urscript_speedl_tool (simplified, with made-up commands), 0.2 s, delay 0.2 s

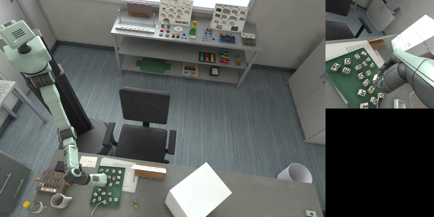R -330 1403 292, 3 98 -17, 98 0 19, 7, tips 20 38 148, 21 75 150, 8 54 76, -13 52 68. Base. Camera 1500, 4 84 55, 100 -5 0

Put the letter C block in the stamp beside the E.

speedl(in_tool([-0.011, -0.259, -0.037, 0.26, -0.01, 1.23]), a=5)
rq_move(255)
set_thumb([0.000, 0.000, 0.000])
set_index([0.000, 0.000, 0.000])
set_middle([0.000, 0.000, 0.000])
set_ring([0.000, 0.000, 0.000])
set_base([0.000, 0.000, 0.00])
